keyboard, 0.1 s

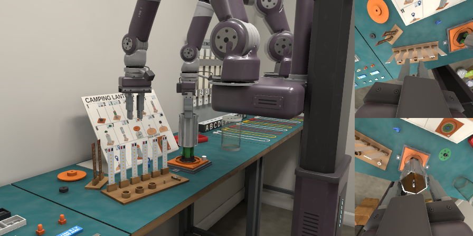R 47 201 1211, 1 100 0, 8 0 100, 71. L -133 181 1035, -1 100 0, 90 0 43, 23. Base. Camera 407, 0 18 98, 100 -2 0

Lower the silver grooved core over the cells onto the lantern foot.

R> a1 f11 x10
